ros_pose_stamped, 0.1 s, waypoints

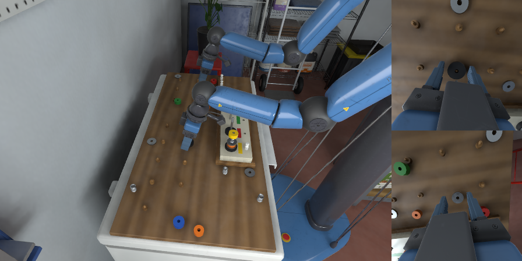R 592 -284 69, 24 0 -97, 1 -100 0, 48. L 614 95 42, 23 -3 -97, -12 -99 0, 58. Base. Camera 541 684 654, 5 -72 -69, -100 -10 2
right_pose: {position: {x: 0.5924, y: -0.2836, z: 0.0688}, orientation: {x: -0.993, y: -0.003, z: -0.120, w: 0.001}}
right_gripper: {position: 0.0478}
left_pose: {position: {x: 0.6141, y: 0.0951, z: 0.0422}, orientation: {x: 0.991, y: -0.059, z: 0.119, w: 0.006}}
left_gripper: {position: 0.0580}
base: {forward: 0.0000, left: 0.0000, turn_left: 0.000}

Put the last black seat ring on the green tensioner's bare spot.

right_pose: {position: {x: 0.5923, y: -0.2835, z: 0.0689}, orientation: {x: -0.993, y: -0.003, z: -0.121, w: 0.003}}
left_pose: {position: {x: 0.6149, y: 0.0951, z: 0.0436}, orientation: {x: 0.991, y: -0.054, z: 0.120, w: 0.007}}
left_gripper: {position: 0.0370}
base: {forward: 0.0002, left: 0.0001, turn_left: 0.001}
